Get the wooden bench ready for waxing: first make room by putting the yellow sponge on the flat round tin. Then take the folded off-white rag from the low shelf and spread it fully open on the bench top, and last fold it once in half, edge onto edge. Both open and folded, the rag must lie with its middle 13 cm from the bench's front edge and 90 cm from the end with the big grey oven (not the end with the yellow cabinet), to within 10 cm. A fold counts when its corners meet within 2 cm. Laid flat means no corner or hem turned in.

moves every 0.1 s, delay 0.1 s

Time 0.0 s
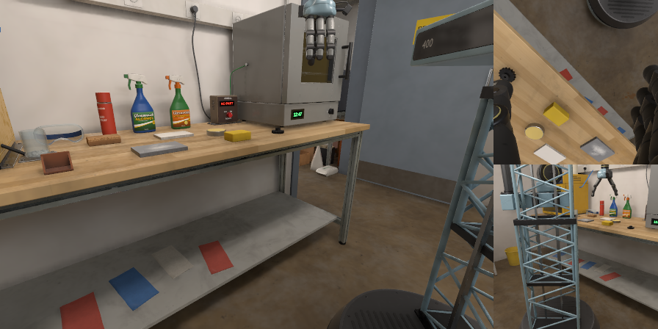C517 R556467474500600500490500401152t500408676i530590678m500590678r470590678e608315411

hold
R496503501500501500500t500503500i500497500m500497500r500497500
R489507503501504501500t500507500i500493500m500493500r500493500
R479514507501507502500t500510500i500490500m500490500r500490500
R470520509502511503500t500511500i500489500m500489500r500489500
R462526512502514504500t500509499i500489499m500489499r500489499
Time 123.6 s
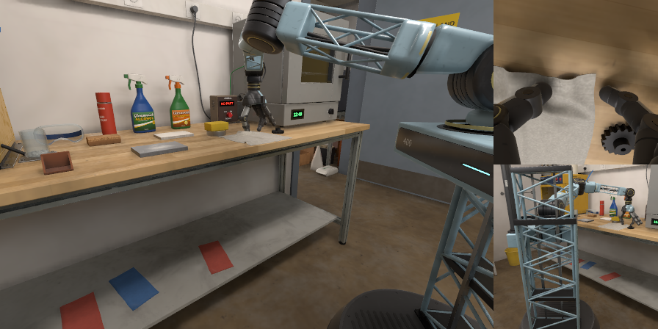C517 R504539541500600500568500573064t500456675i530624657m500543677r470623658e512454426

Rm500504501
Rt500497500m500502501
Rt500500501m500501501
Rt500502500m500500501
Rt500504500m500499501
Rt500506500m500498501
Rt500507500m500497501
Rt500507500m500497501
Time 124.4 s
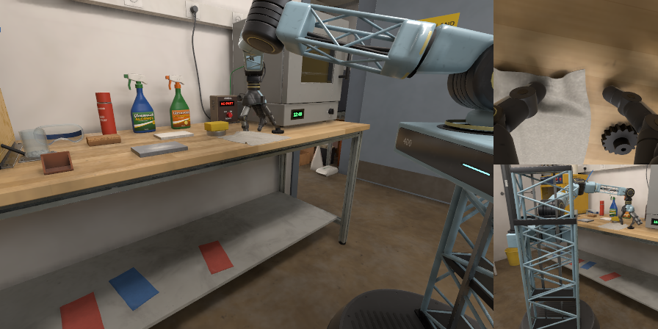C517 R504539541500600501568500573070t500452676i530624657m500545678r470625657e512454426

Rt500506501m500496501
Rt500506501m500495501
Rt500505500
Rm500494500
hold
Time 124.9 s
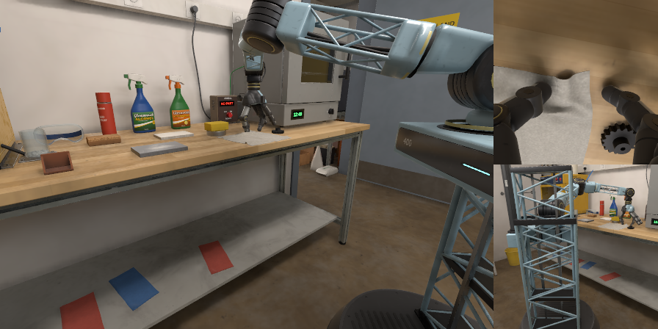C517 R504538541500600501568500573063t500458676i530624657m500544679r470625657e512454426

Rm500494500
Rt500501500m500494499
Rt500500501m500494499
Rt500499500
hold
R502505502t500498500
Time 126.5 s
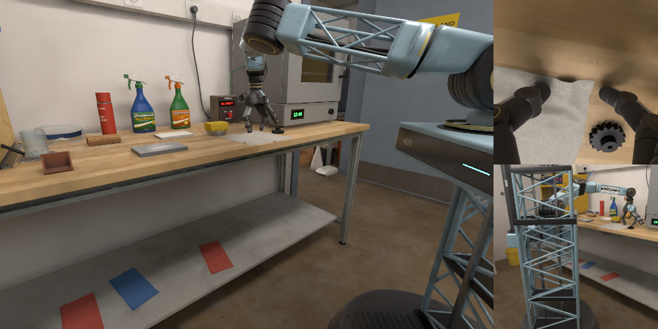C517 R508538544502600503568496573061t500456676i530624657m500540678r470625657e513454428

R500495500
R500486500t500504500m500496500
R498475497t500508500m500493500e500491495
R496471494500498500500t500510499m500489500e501488493
R494477493500489501500t500504500m500498500e501486493
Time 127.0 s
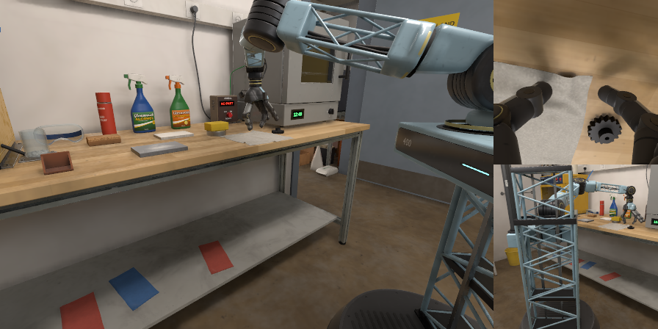C517 R508533544503600504568495573055t500459676i530624657m500538678r470625657e513452427

R494486492499478501500t500506498i500498501m500492498r500498502e503483494
R493494491499472502500t500501500i500500499m500499500r500501500e503484494
R492496489499470502500t500505500i500501499m500496500e503485493
R492497488499470502500m500498501e503485493
R490497487499469503500t500504500r500499500e503486494
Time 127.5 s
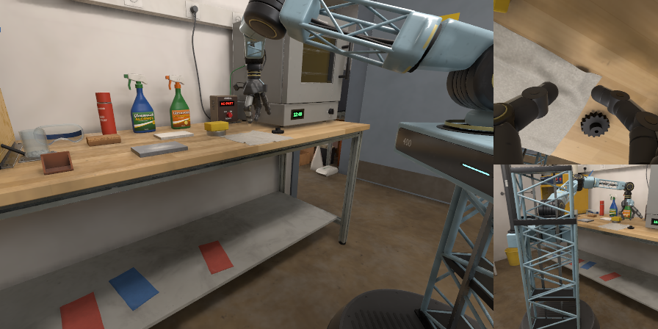C517 R504526539499600503533497594040t500467676i530624657m500530678r470625657e515443422

R490498487498469503500t500506499i500497503m500490498r500498501e503487495
R490498487498470502500t500501500i500500501m500499500r500501499e504487496
R490498487499470502500t500504499i500499501m500495499r500503498e505486496
R490498487499470503500t500499500i500501499m500504501r500505496e505488496
R490498487499470503500e505488498
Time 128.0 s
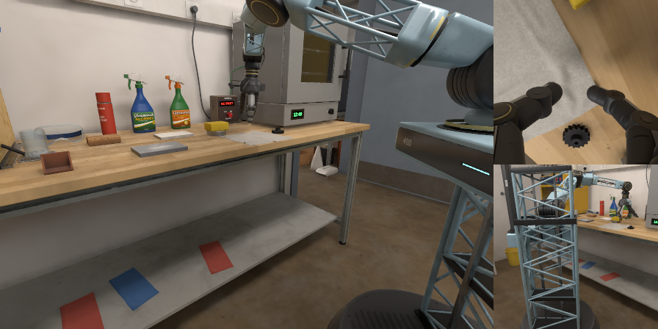C517 R499525532494600499479500598030t500471675i530624658m500524677r470622659e517436419

R490498487498470502500t500499501r500502498e505489499
R491498488499473502500i500503497e504491500
R493498491499478502500e503494500
R496499495499488501500e502496500
Re501499501
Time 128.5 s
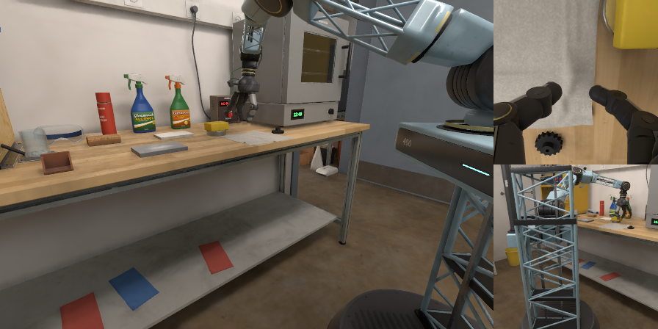C517 R494524526492600494438500578034t500470676i530622659m500527678r470625657e518432419

hold
R500500500500500500500
hold
R500501499
R500507499501501499500
R500514500502503497500
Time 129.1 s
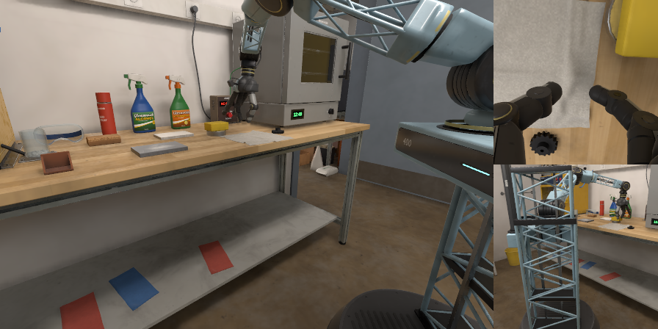C517 R494524526492599494437500577034t500470676i530622659m500527678r470625657e518432419

R500523501503504496500
R499529501504504495500
R499527500504503495500e487520492
R499521499503503496500e489518493
R501514500e494511497
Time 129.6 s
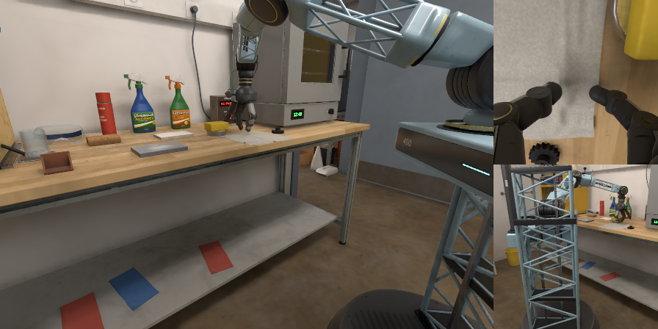C517 R494535526499600499441500581034t500470676i530622659m500527678r470625657e514439417

R501510500
R500505500
hold
Rt500499500
hold
Rm500501501
hold
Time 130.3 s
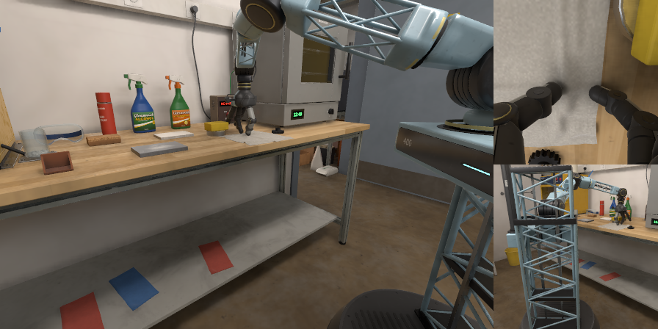C517 R494539527500600500443500582034t500470676i530622659m500527677r470625657e512442416

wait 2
Rt500503500i500503498m500498501
R500504499t500504501m500496501
Rt500504500
Rt500504500m500496500
R500504500t500505500m500496500
Rm500496500
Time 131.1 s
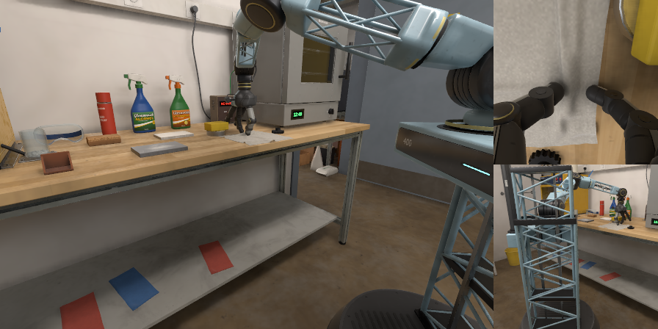C517 R494539527500600500443500582025t500474676i530624657m500522678r470625657e512442416

Rt500504500
Rt500504501m500497501
Rt500504501m500497501
Rm500497501
Rt500504500m500496500
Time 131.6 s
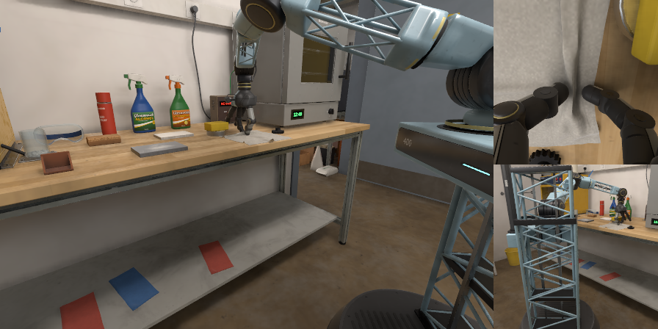C517 R494538527500600500443500582015t500480676i530625657m500517678r470625657e512442416

Rt500505500m500496500
Rm500496500
Rt500504500m500496500
Rt500504501m500496501
Rm500497501
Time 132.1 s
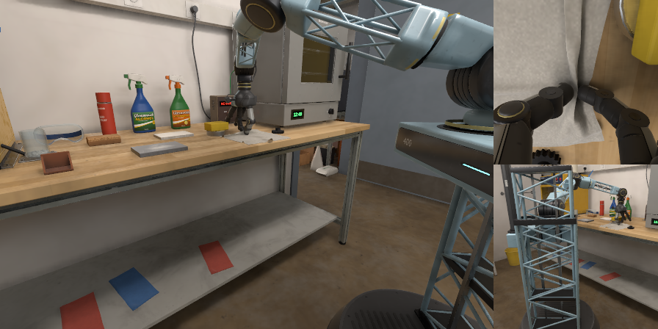C517 R494539527500600500443500582002t500486675i530625657m500511677r470625657e512442416

Rt500503501m500496501
Rt500499500m500495500
Rt500505498i500499501m500493497r500499501
Rt500513495i500494505m500482492r500494505
Rt500520491i500493506m500473485r500493506
Rt500521490i500492506m500470484r500493506
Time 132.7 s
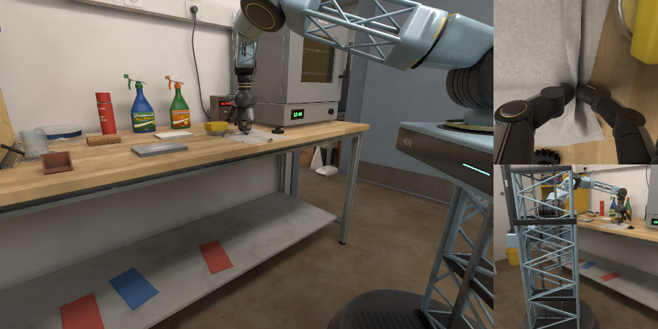C517 R494538527500600500443500582000t500487676i530623658m500509678r470624658e513442416

Ri500492506r500492506
R500504499i500492506r500492506
R501504498i500492505r500492506
R501504496i500492505r500492505
R502504495501500501500i500492505r500492505
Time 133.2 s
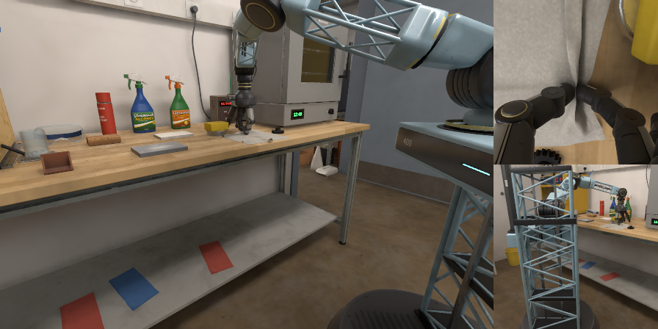C517 R494538526500600500443500582000t500487676i530610668m500510678r470611668e512441415

R502504495i500492505r500493504
R503504495i500492505r500492504
R503504496i500491504
R503504496i500493503r500494503
R502504497501500501500i500495502r500494503
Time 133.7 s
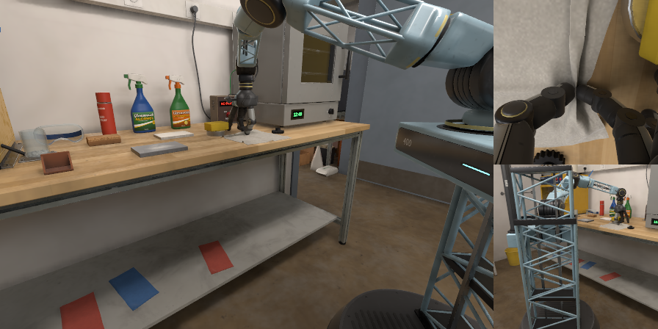C517 R495538525499600501443499582000t500487676i530600674m500510678r470601674e512440413

R501504497
R501505498
hold
Rm500470484
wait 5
R503500497502499501500t500518492m500473486
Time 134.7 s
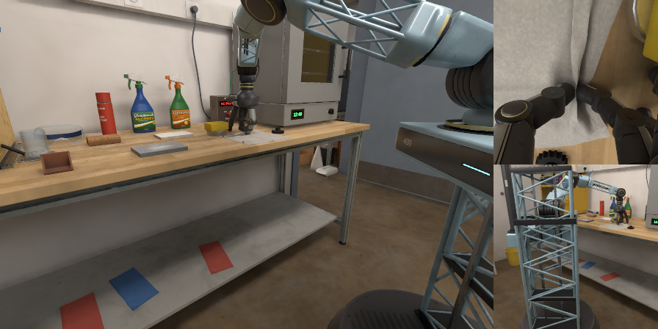C517 R496538524499600502443498582000t500487676i530595676m500510678r470595676e512439412

R505495494504498503500t500517493m500475488
R506492492505498504500t500516493m500477488
R506490494505499503500t500515493m500478489e501488484
R503494497t500515494m500479490
Rt500514494
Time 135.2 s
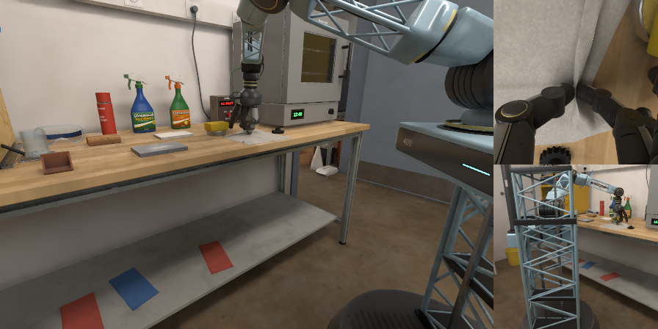C517 R498536522494600508441490580000t500487676i530595676m500510678r470595676e513433406

R500500500m500480490
hold
R500500499501500501500
R503499495504499504500m500480491
R507497491508498507500t500513494
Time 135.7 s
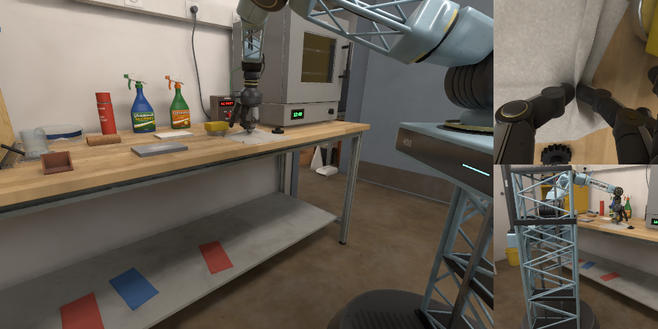C517 R498535521494599509441489580000t500487676i530595676m500510678r470595676e513433405

R511495486512497509500m500481491
R514496484515498510500e512467467
R516497480515498511500e516465468
R517497478514498510500
R518498479512499509500
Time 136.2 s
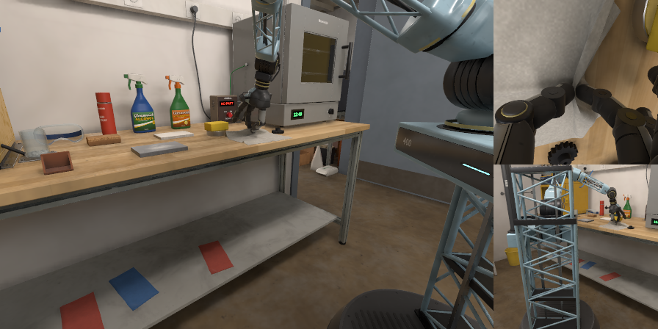C517 R503534515477593528442464573000t500487676i530595676m500510679r470595676e519418392

R517500480510499507500
R516502481506500504500
R514503482503500502500
R513503482501500501500
R513503483501500501500
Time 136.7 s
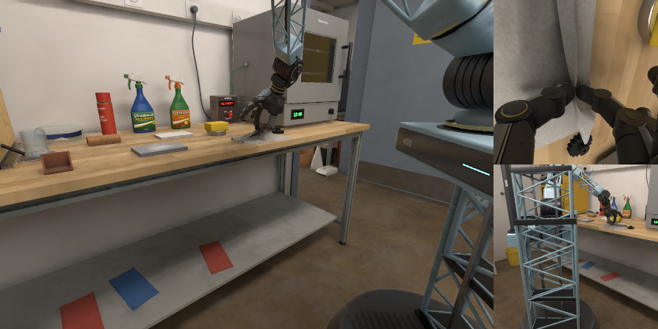C517 R512534504467585541447447566000t500488676i530595676m500510679r470595676e527406383

R511502486
R509502490501500500500
hold
R501501498
hold
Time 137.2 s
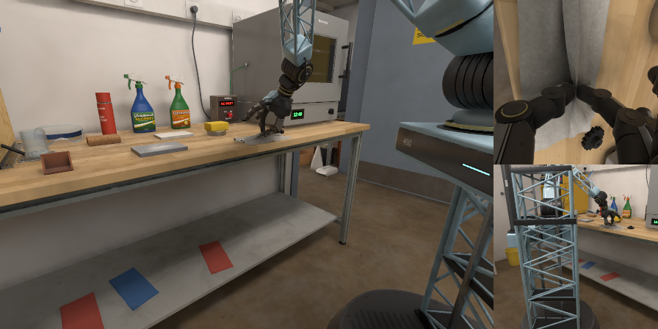C517 R516534499466584543447445565000t500488676i530595676m500510679r470595676e528405380

hold
hold
R501501498
R502501497
R502501497
hold
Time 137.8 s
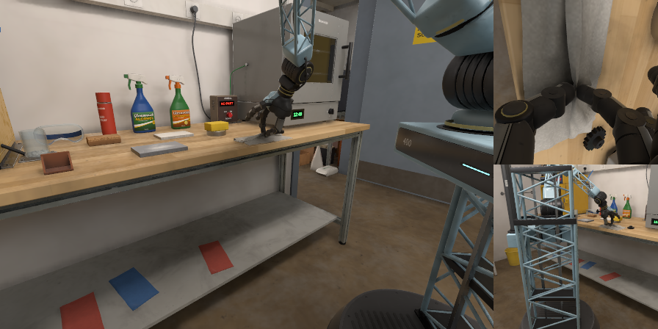C517 R517535498466584542447446565000t500488676i530595676m500510679r470595676e528405379

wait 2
Rt500511495i500503499m500483492r500503499
Rt500501498i500513493m500495496r500514492
Rt500491500i500519489m500509499r500522487
Rt500487500i500522487m500514500r500520487
Rt500486501i500519486m500516501r500516489
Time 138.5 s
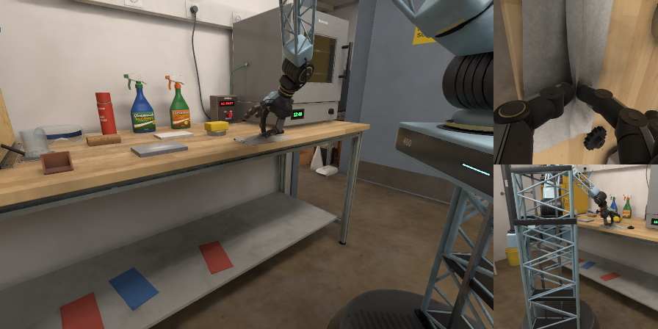C517 R517535498466584542447446565010t500482676i530612667m500515677r470613666e528405379

Rt500491500i500512491m500509501r500511491
Rt500496500i500507494m500503500
hold
Rr500504497
hold
